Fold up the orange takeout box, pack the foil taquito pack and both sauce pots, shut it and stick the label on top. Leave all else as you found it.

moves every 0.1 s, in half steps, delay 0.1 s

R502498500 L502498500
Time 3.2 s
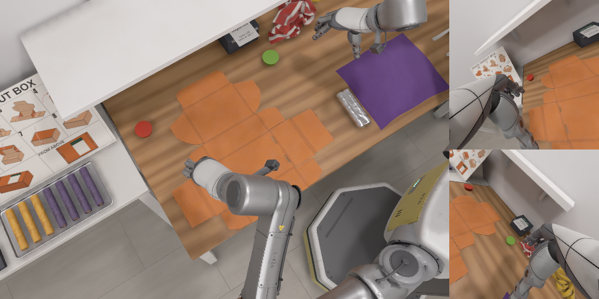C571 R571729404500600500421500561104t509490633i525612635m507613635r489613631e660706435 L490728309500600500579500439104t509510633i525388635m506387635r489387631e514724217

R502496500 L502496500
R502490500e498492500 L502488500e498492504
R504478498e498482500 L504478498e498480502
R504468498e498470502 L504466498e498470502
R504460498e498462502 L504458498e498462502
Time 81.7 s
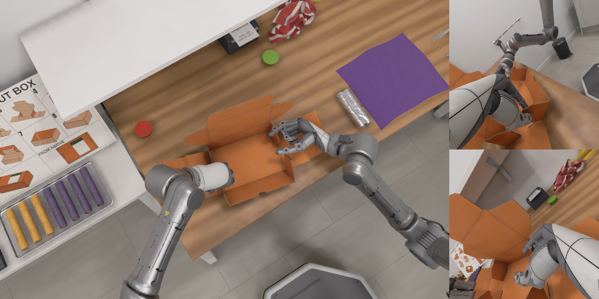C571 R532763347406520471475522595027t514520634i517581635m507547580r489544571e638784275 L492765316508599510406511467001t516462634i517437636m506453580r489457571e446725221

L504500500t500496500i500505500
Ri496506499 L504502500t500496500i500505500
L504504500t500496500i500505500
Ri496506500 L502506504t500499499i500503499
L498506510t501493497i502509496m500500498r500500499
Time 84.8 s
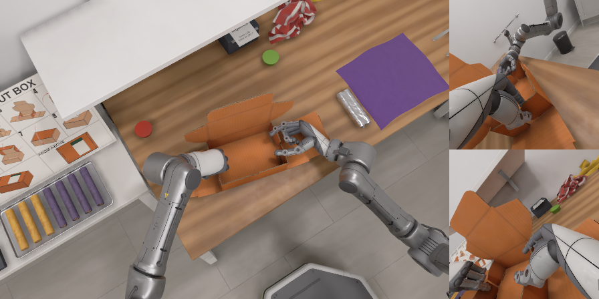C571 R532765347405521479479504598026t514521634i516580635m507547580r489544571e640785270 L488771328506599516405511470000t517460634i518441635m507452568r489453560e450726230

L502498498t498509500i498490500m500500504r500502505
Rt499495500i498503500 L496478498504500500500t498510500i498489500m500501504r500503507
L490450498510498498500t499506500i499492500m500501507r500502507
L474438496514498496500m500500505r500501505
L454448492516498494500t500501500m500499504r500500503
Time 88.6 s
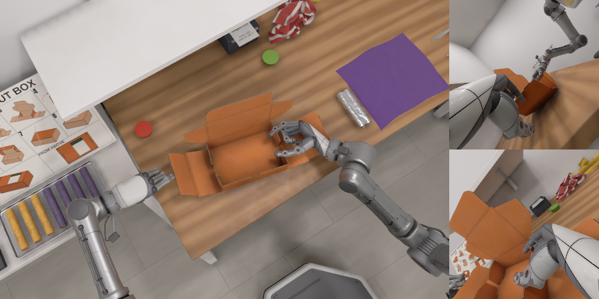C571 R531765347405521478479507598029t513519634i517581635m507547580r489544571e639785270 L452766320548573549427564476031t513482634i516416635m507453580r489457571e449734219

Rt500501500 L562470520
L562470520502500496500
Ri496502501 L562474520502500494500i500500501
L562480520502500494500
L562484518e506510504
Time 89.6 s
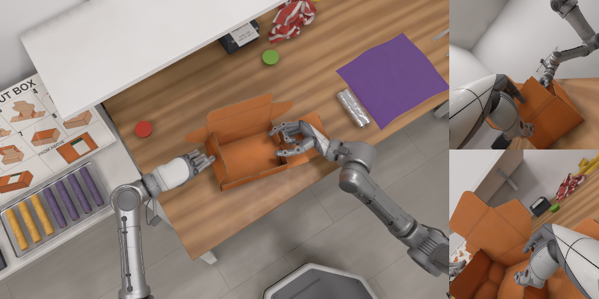C571 R532765347405521478479506598028t514520634i516582636m507547580r489544571e639785270 L481757329552570550430568477031t513482634i516417636m507453580r489457571e452740217

L542510514494500520500
Rt500501499i497501499 L538516512492502528500
L532520510486502534500
L524520510482504536500e486454528
L518520508480504534500i501498501e488450534
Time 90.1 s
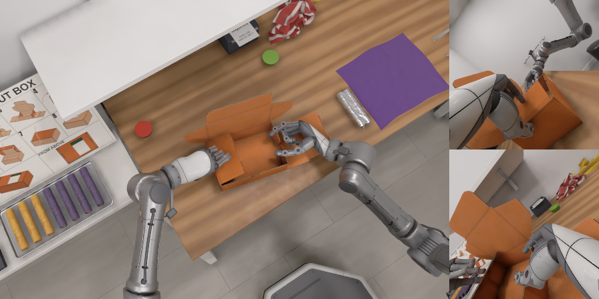C571 R531765347405521478479506598027t514521633i516581635m507547580r489544571e639785270 L490762332535584542417549473031t513482634i516417635m507453580r489457571e451736220

L512520506480504530500
L510520504480504528500
Rt500499501 L506518504478504526500t500496500i500504500
L504516504478502524500t501490499i501510499m500500497r500500498
Ri497502500 L502514504480502520500t501485498i501516498r500500497
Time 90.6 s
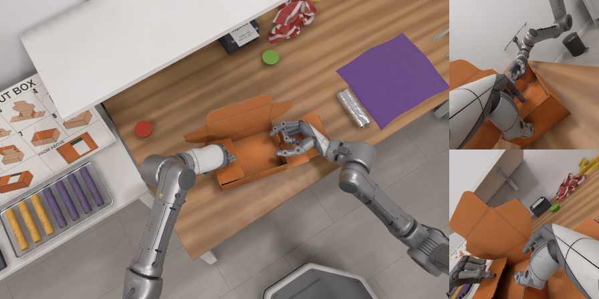C571 R531765347405521478479506598027t514520634i516581635m507547580r489544571e639785270 L491767333514596525407521470031t513481634i516416636m507453580r489457571e450726229

L500510502486502512500t500491499i501509499m500500496r500500497
Lt499496500i500502500m500500497r500500497
Lt499498500i500499500m500500497r500500497
Lt499500500i500497500m500500497r500500497
Ri496502500 L504504500500500502500t499497499i500500499r500499498
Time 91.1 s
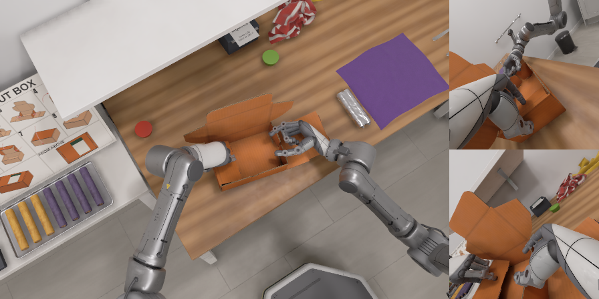C571 R531765347405521478479506598028t514520634i516581635m507547580r489544571e639785270 L490769333507598517406512470025t514478634i517421635m507453574r489456566e451722234

L504508502490500510500t499496499i500501500r500499500
R500514500498500500500 L504510504482500522500t500492499i500506500m500500501r500499501
L506512506482500530500t500493499m500500502r500500502
R502514500 L506514504486500536500t500493499
L506514502488500536500t500491499i501504500m500500502
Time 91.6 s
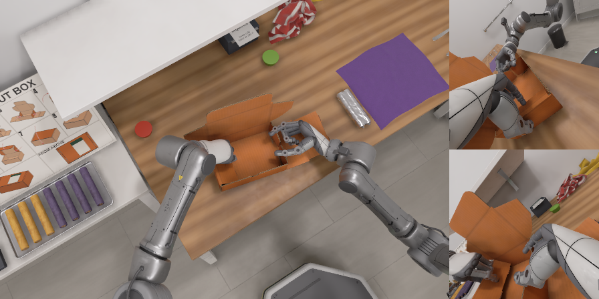C571 R531765347405521478479506598028t514520634i516581636m507547580r489544571e639785270 L490771333488599506405490469020t514476633i517425635m507453575r489456567e453717241

L504516502488500534500t500490499i501504500m500500501
Ri497502499 L504516500490500532500t500489498i501506499
L506516500490502528500t500488498i500507499m500500499
L504514500492502522500t500487497i500506498r500500499
L502512500494500516500t500485497i500506499
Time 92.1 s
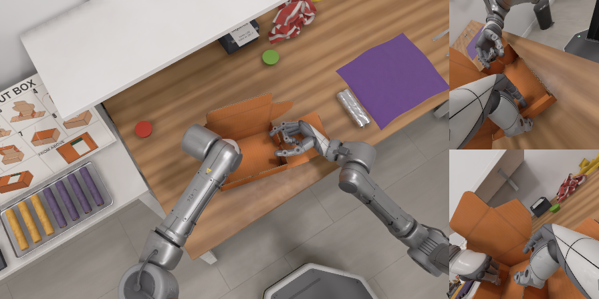C571 R531765347405521478479506598028t514520634i516581635m507547580r489544571e639785270 L489774333464593497411465471014t515472633i517431634m507453575r489456567e457713247

L500510498498500510500t500484497i501506499m500500499
Rt500500499i497502500 L498510498t500483496i501508499
L496512498t500482496i501510498r500500499
L496512498t500481495i501511497m500500499e502496504
Lt500480495i502512497r500499499
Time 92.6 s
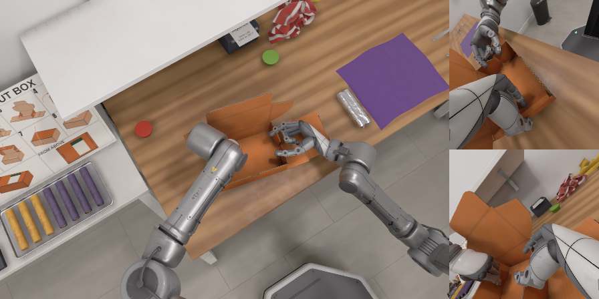C571 R531765347405521478479506598027t514521633i516581635m507547580r489544571e639785270 L489774333460592497412461472014t515471634i517430634m507453574r489456565e458712249

Lt500480494i502513496
Rt500499501i498502500 Lt500479494i502515496m500499499r500499499
Lt500478494i502516496
Lt500477493i502517495m500500499r500500499
Rt500499500 L498514498496500508500t500476493i503518495m500500499
Rt500499500 L498518498496500512500t500475492i503519494m500500499r500500499
L498520498496500514500t500474492i503520494m500500499
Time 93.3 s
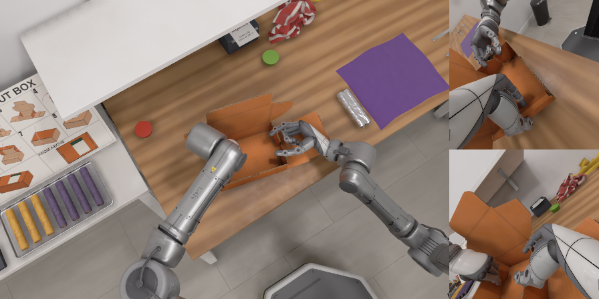C571 R532765347405521478479506598027t514521634i516582635m507547580r489544571e639785270 L489774333460592496413461472013t515471633i517430634m507452572r489455564e458711249

L498522498496500512500t502474492i503522493m500500499
L498520498496500510500t502473491i503522492r500500499
Rt500498500i497501500 L500518498t502474491i503520492m500499499
Lt502474491
Lt501476491i502512495r500499499
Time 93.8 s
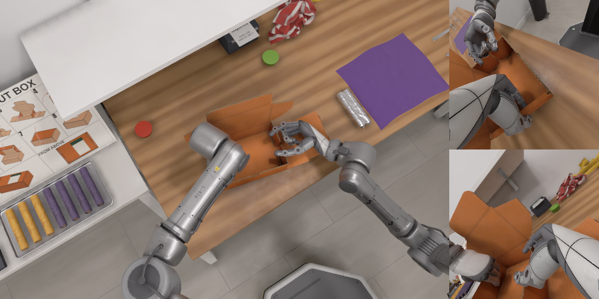C571 R531765347405521478479506598027t514520634i516581635m507547580r489544571e639785270 L487775332456589495415456472001t516465631i518442631m507452570r489455562e458711250

Lt502475491i503513495m500500499
Ri497502500 Lt502475490i503514494
L508506500t502474490i503515493m500500499r500500499
R500514498496500500500 L506500498500500494500t502474489i501516492
L504492498502500484500t502474489m500500499
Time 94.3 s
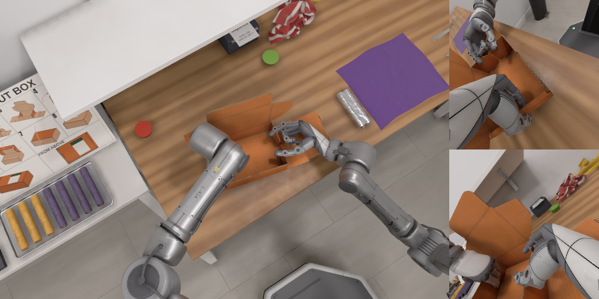C571 R531765347405521479479506598028t514520634i516581636m507547580r489544571e639785270 L487775332455589496415456472001t516464631i520441631m507452569r489454561e458711250

L502488498506502480500t502474490
Ri497502499 L500488498508502478500t503471488i504520491
R500514498 L498488498508500476500t503471488
L496488498508500472500t503471488i504522490
Rt500500501 L494490498510500470500t503470487
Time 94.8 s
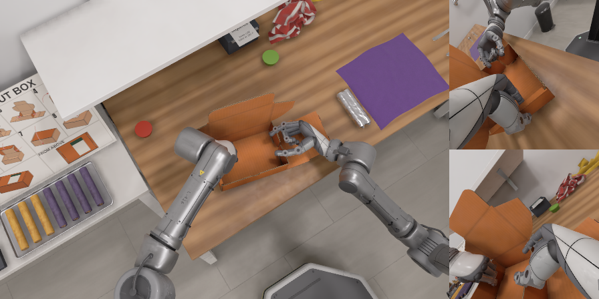C571 R532765347405521479480506598027t514520634i517580635m507547580r489544571e639785270 L487774332471596500408473471000t517462632i518442632m507450568r489454561e455713244

Ri496503500 L490494496510500466500t504468486i504519490
R500514498i496504500 L488498496512498464500t504467485m500502499
L488498496512498462500t504466484i503516491m500502499
L488502496512500464500t504464484i503515492m500502499
Rt500500499 L488504496510500466500t505465485i503514493m500502500
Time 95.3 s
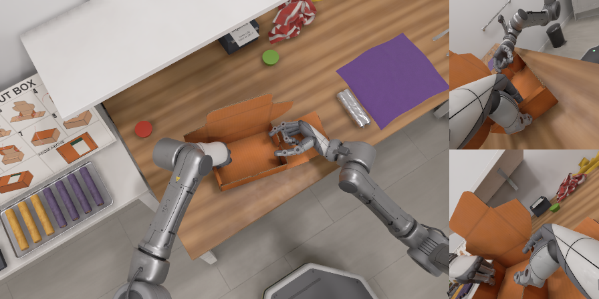C571 R531765347405521478479506598028t513520635i516581635m507547580r489544571e639785270 L488773332497600508405499470003t516466633i519446631m507446572r489454561e452719238

L490508496508498476500t505465484m500503500
Lt505464484i503513493m500503500
L492512498t505463483m500503500
Lt505462482
Lt506462482
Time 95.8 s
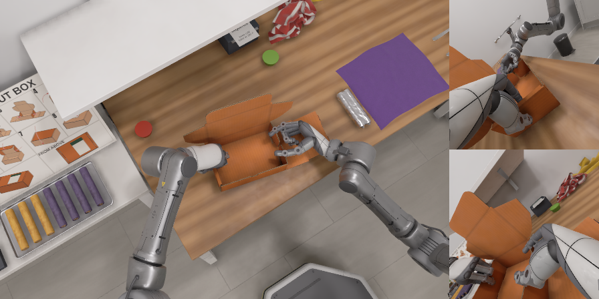C571 R531765347405521478479506598027t514521634i516582636m507547580r489544571e639785270 L488773332509599514405513470005t516467634i519446631m506444574r489454561e452723235

Lt505463483
Rt500498500 Lt504467486i502510494
L494514498t504475490i501503498r500499499
Lt503479493i500499500
Rt500497500 L492516498t503483495i499496502
Ri496502499 L494518498t503485496i499494502
Lt501488497i500498500
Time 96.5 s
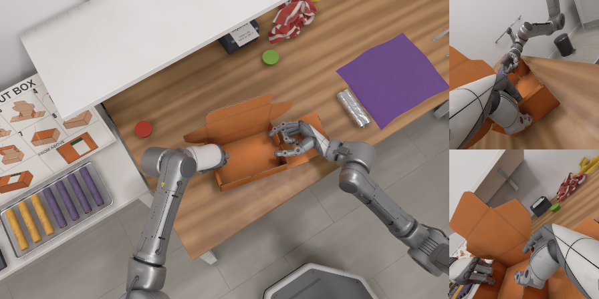C571 R531765347405521478479506598027t514521634i516582635m507547580r489544571e639785270 L487773332509599514405513470008t516467634i518443632m506443574r489453560e452723235

L494520498t501489497i500499500
Ri496502500 Lt501490497i500499500
Lt501491498i499498501
Lt500491498i499498501
Lt501491498i500498501
R498500500500500500500t500497501 L498502500500500500500t501491498i500499500r500501501
Lt501491498
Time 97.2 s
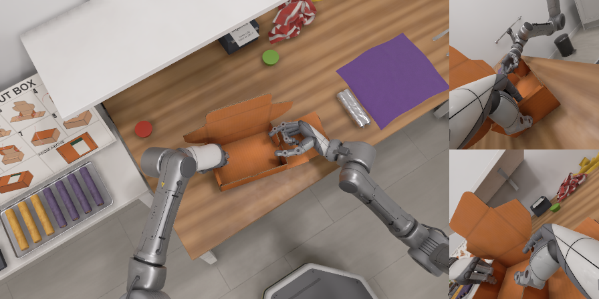C571 R531765347405521478479506598027t514520634i516581635m507547580r489544571e639785271 L488773332510599514406514470011t515469634i518439633m506444574r489453560e452723235

R500502500 Lt501491498
L500502498t501491498
Lt501491498
R502504500t500501500i498502500 Lt501491498
R502508500 L496506496500500496500t501491498m500503500
R506516500494502500500i499502500 L492516494500498492500t501491498i500499500
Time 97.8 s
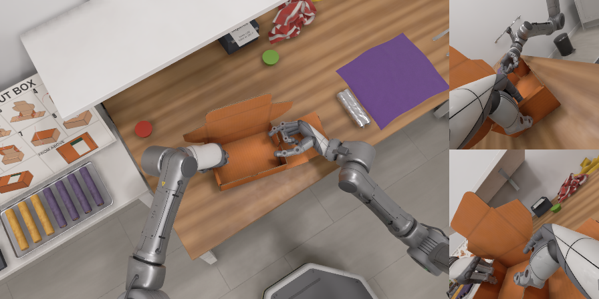C571 R531765347405521478478506598029t513519635i515581635m507547580r489544571e639785271 L488773332509599514405513470011t515469634i518439633m506445574r489454561e452723235

R508522498492502498500 L488524494498498490500t501491498
Rt500500499 L488524494t501491498r500500501
Lt501491498
R502518504496502498500 Lt501491498
Lt501491498
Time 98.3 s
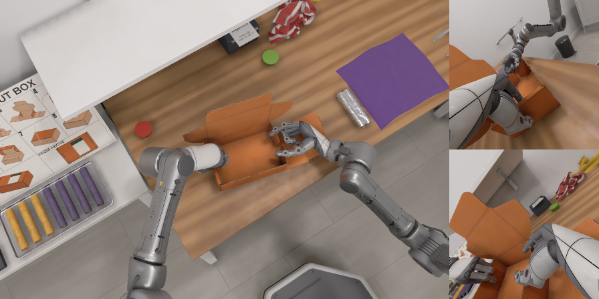C571 R532765346405520478479507597026t514522634i517582636m507547580r489544571e639785270 L487773332512598514406515470012t515469634i518438633m506444574r489454561e452723235

Ri496501499 Lt501492498
Lt501492498
Rt500497500 Lt501492498
R502518500i495502500 Lt501492499
Rt500497501
hold
Ri495502499 Lt501492498
Lt501492498
